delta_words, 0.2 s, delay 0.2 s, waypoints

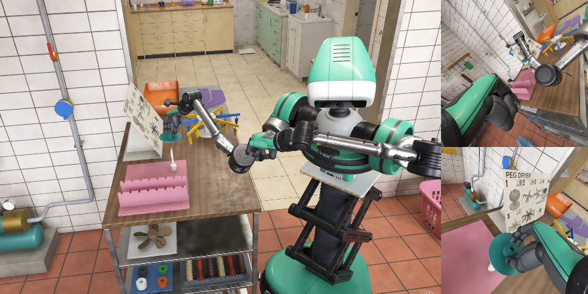R -247 721 1415, -20 97 -13, -59 -1 81, 28, tips 15 26 124, 24 69 125, 6 68 125, -10 43 56, -22 42 51. L 97 602 980, -26 93 25, 69 36 -63, 0, tips 21 -44 80, 17 -48 124, 6 -44 74, -10 -40 66, -22 -39 60. Base. Camera 907, -2 49 87, 100 4 0

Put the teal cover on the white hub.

R right 60 away 90 ccw 9 close 14t502511498i499494498m500497499r500500500l500500500 L up 1 tipaway 0t500500500i500499500m500501500r500500500l500500500 B500500500
